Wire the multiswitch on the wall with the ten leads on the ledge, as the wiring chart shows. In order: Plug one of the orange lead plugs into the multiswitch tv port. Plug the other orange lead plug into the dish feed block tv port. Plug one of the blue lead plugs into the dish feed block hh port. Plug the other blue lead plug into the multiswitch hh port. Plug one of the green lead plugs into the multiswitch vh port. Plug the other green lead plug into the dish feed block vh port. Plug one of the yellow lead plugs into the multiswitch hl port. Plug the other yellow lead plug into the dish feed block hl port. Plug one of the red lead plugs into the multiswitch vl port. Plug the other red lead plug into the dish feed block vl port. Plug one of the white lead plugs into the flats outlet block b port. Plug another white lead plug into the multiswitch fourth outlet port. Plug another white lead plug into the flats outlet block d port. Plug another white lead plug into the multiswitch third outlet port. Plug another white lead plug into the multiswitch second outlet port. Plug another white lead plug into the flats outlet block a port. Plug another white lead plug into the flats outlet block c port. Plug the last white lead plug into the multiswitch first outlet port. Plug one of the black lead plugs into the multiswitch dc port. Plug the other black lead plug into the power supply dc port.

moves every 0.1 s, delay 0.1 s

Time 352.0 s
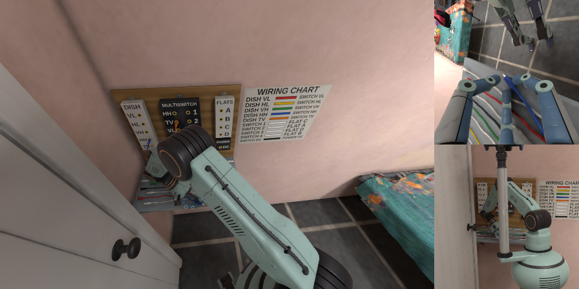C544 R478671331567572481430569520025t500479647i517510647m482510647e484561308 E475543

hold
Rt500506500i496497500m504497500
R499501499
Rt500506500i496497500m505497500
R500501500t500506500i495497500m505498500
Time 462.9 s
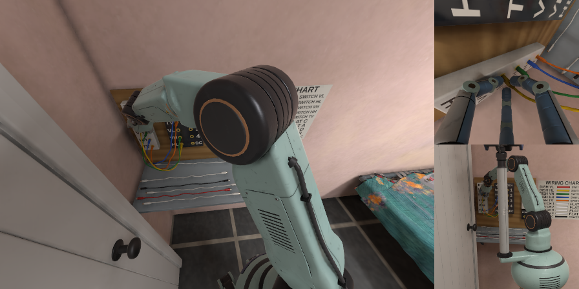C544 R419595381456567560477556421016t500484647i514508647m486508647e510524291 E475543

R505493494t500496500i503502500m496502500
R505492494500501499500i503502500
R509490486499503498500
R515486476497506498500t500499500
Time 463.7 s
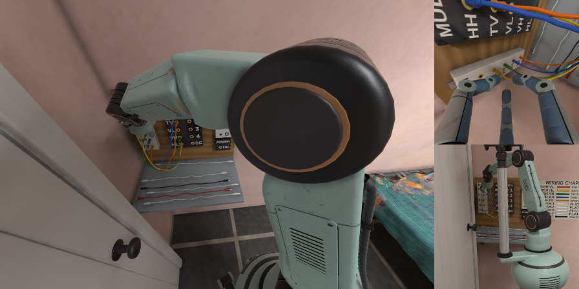C544 R434586361472573562466553422025t500480647i518510647m482510647e522515277 E475543

R535502461495516494500
R537508463495517494500
R538514469496517494500
R539520475496517494500
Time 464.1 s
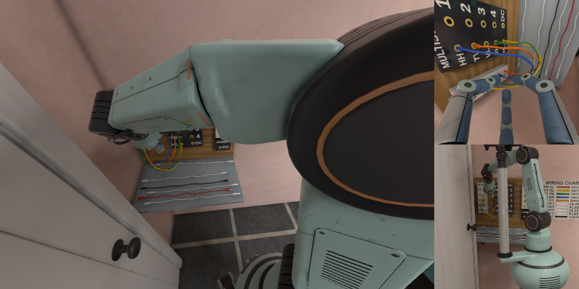C544 R450588346493579562452551429025t500480647i518510647m482510647e529512271 E475543

R539527481496518493500
R538532487496518493500
R536536493496517493500
R536540497496517494500
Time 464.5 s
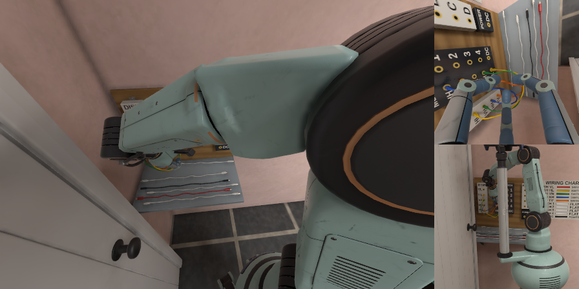C544 R467602339516581556440553441025t500480647i518510647m482510647e528512271 E475543

R534542501497518494500
R531542503497517494500
R530543505497517494500
R529542506498516494500
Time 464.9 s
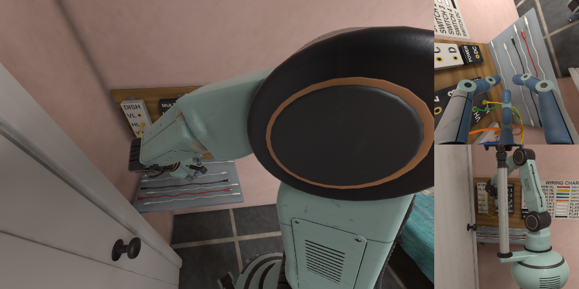C544 R482620340537581546430556456025t500480647i518510647m482510647e520516278 E475543

R530543506498516494500
R530545506497517494500
R529543507497516494500
R530544507498516494500
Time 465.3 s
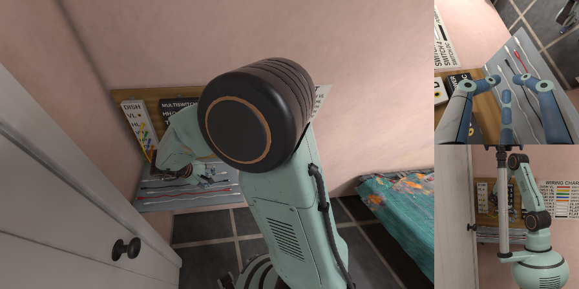C544 R496640342554578531427562471025t500480647i518510647m482510647e509524290 E475543

R530544506499516495500
R529543506499515495500
R527540505498514496500
R524537504499512496500
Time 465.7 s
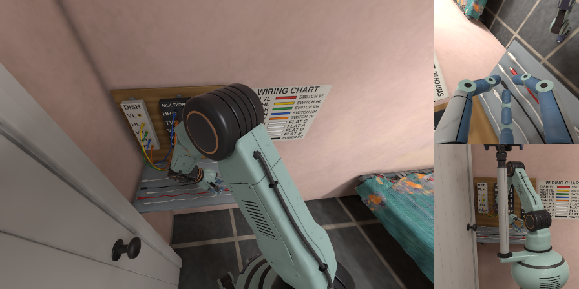C544 R510658344565574515427567487025t500480647i518510647m482510647e502537304 E475543

R516526503500507497500
R508515501500504499500
R502507500
hold
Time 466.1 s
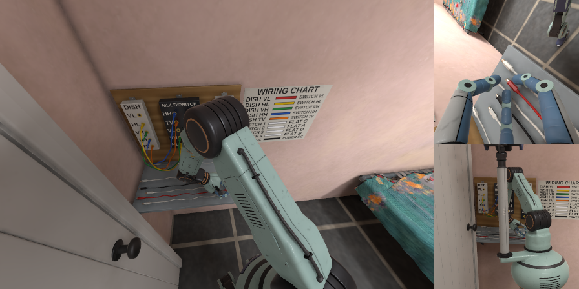C544 R514666345568572509428569493025t500480647i518510647m482510647e500544310 E475543

R500500500
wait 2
R499502503499499500500
R498504506499499499500
R497506506500499499500
